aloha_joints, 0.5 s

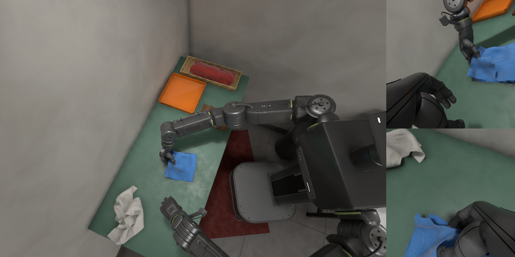R joints 70 13 -61 30 81 -73 43, 632 -113 838, -40 62 -67, 75 -20 -63, 22, tips 13 22 104, 18 56 105, 3 57 106, -10 57 102, -23 59 92. L joints 93 30 -101 73 103 -46 -11, 611 86 941, -1 0 -100, -65 76 0, 27, tips 13 -20 104, 18 -59 105, 4 -59 105, -11 -59 102, -24 -60 92. Torso joints 675. Base. Camera 533 107 1783, -2 -39 -92, -100 6 -1
[1.621, 0.528, -1.769, 1.272, 1.801, -0.799, -0.192, 0.33, 0.013, -0.020, 0.104, 0.018, -0.059, 0.105, 0.004, -0.059, 0.105, -0.011, -0.059, 0.102, -0.024, -0.060, 0.092, 1.214, 0.227, -1.072, 0.519, 1.413, -1.277, 0.746, 0.27, 0.013, 0.022, 0.104, 0.018, 0.056, 0.105, 0.003, 0.057, 0.106, -0.010, 0.057, 0.102, -0.023, 0.059, 0.092, 0.675, 0.000, 0.000, 0.000]

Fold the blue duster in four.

[1.636, 0.527, -1.795, 1.278, 1.820, -0.785, -0.192, 0.33, 0.013, -0.020, 0.104, 0.018, -0.059, 0.105, 0.004, -0.060, 0.105, -0.011, -0.059, 0.102, -0.023, -0.061, 0.092, 1.247, 0.347, -1.177, 0.734, 1.449, -1.237, 0.777, 0.27, 0.013, 0.022, 0.104, 0.018, 0.056, 0.105, 0.003, 0.057, 0.105, -0.010, 0.057, 0.102, -0.023, 0.059, 0.092, 0.676, 0.000, 0.000, 0.000]
